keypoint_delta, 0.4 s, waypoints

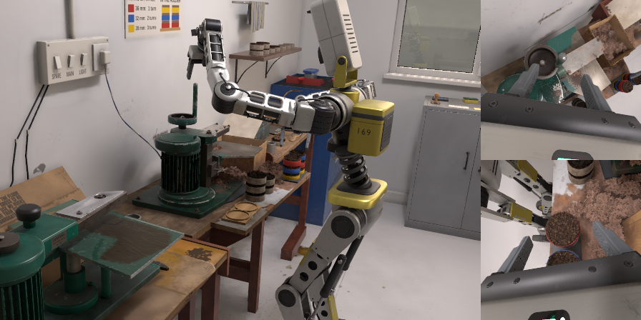R 265 591 2144, -14 77 -63, -97 0 23, 100. L -136 277 1903, -21 85 49, 92 0 40, 70. Base. Camera 1518, 2 30 95, 100 -5 0

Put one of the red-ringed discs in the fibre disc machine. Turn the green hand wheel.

R498527488 L491536520490500496509500504 B500500500
